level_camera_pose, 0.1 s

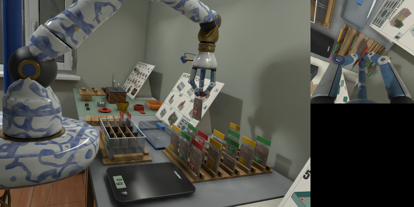R 182 131 857, 1 100 1, 93 -1 36, 3, tips 0 -11 146, 7 4 145, -8 5 145. Base. Camera 367, 2 21 98, 100 -9 0
R546533464501600501593499536003t500500500i500500500m500500500 B500500500

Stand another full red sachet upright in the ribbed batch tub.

R535532465500600501593499536002t500501499m501500500
